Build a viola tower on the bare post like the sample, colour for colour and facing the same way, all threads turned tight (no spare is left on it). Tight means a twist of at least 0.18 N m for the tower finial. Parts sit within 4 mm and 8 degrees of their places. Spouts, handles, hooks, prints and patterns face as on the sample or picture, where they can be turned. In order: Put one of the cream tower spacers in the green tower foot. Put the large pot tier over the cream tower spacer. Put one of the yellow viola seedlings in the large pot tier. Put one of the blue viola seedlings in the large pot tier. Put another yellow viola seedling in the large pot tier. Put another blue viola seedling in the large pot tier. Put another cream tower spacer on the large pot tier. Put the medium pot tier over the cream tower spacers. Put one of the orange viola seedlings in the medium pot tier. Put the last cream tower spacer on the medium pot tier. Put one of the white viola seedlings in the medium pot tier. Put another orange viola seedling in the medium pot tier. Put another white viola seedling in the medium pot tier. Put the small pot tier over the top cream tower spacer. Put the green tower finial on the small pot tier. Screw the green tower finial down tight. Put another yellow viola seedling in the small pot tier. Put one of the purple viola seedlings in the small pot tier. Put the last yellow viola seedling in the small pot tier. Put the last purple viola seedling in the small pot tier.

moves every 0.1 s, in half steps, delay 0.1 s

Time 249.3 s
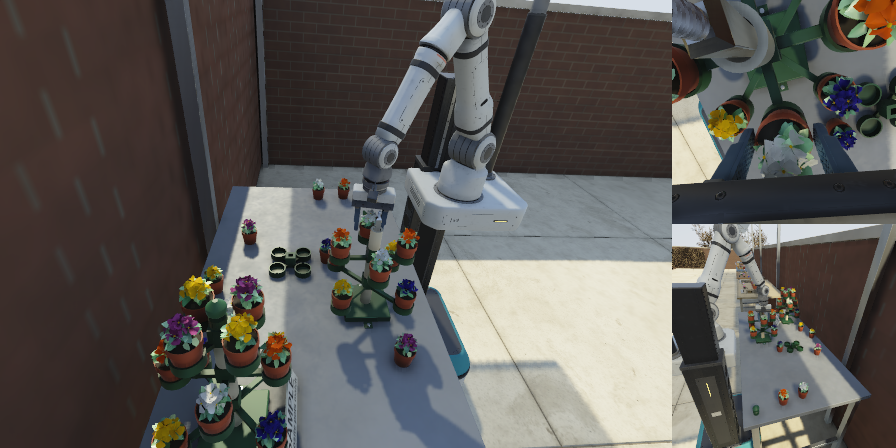C534 R531640455500600500400500509064e575505486

hold
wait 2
R500480500
R500458500
R500434500
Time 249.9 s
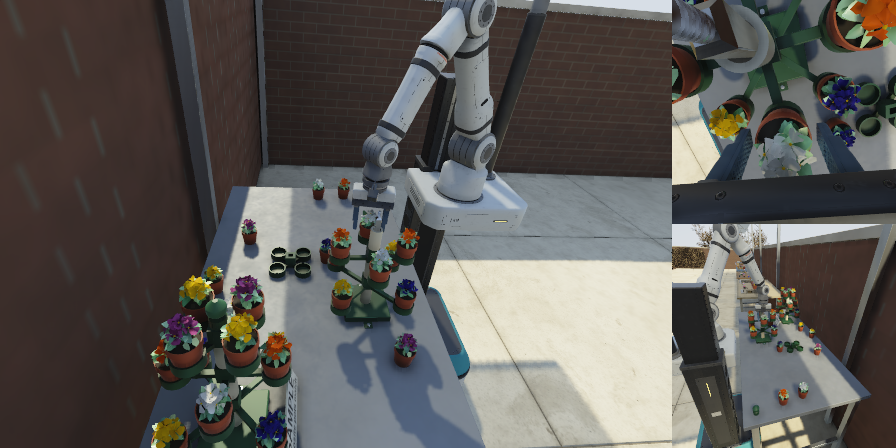C534 R531637455499600500400499509066e576505487

R497424503
R483424506
R465436511499500499494
R437454521
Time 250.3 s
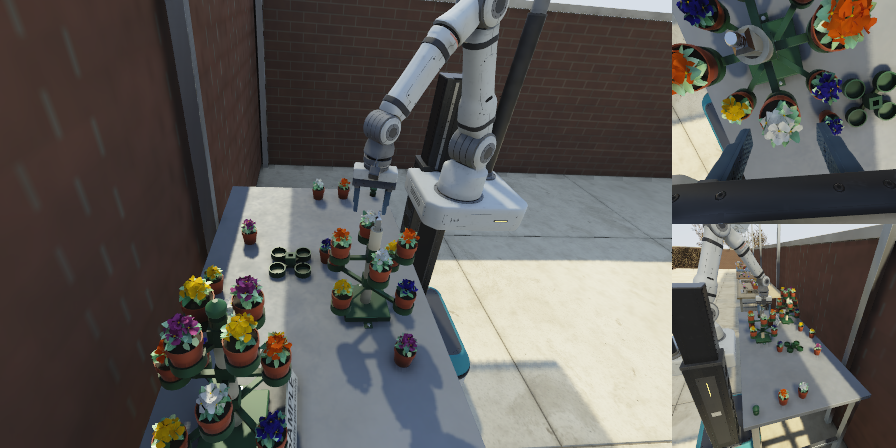C534 R528622456499600499400500509066e585500495

R414472529
R404500534
R407526534501498501500
R416556529501496501500
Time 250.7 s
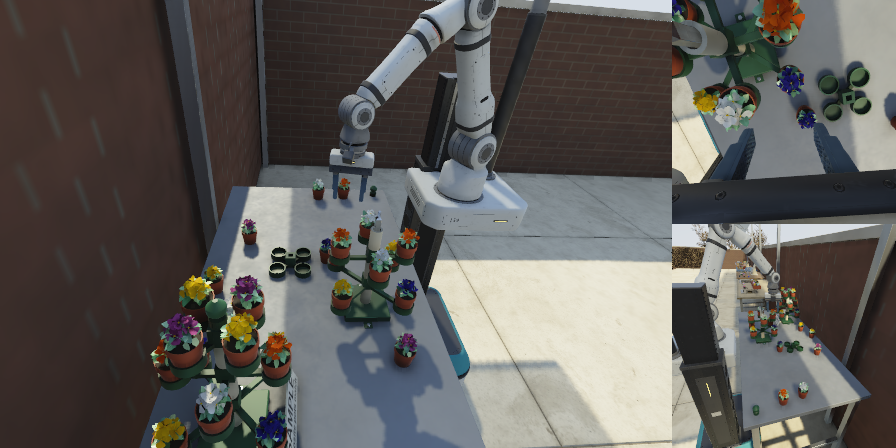C534 R513619461500600499400500509060e579502495

R425576526501494501500
R433590523501492501500
R436594523501492501500
R439596523500490500500
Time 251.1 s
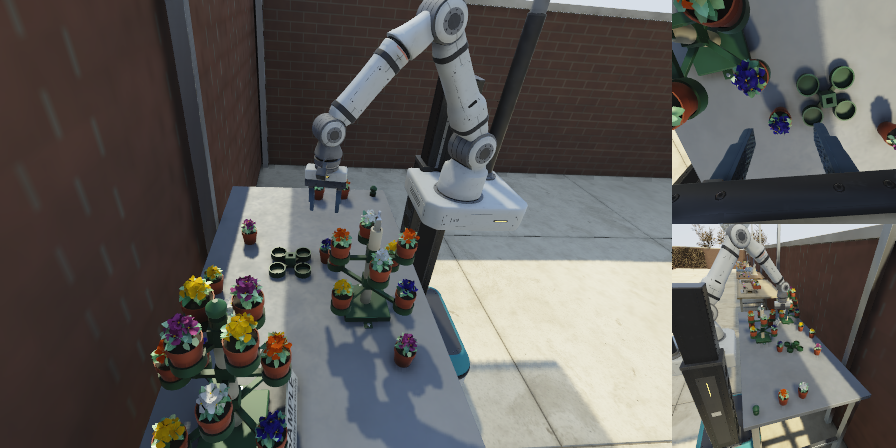C534 R498634466500600500400500504060e562510492

R439596523500490500500
R436596523500490503500
R439594523500492503500
R443588521500492503500
